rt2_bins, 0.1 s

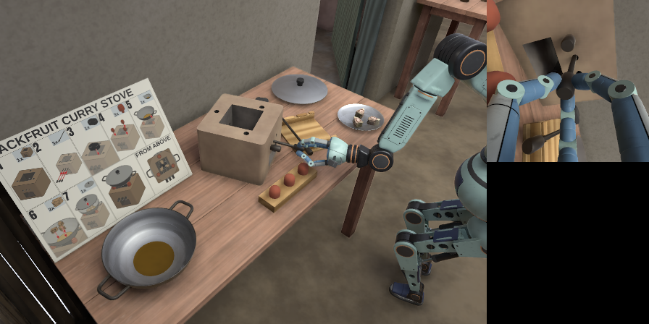R 550 369 109, 97 19 -12, 22 -68 70, 14, tips 0 -17 147, 13 6 145, -12 7 146. Base. Camera 252 1271 899, 37 -64 -68, -87 -50 0

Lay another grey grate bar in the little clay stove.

0 130 127 128 128 128 128 255 128 128 128 128 129 129 128 128 128 128 128 128
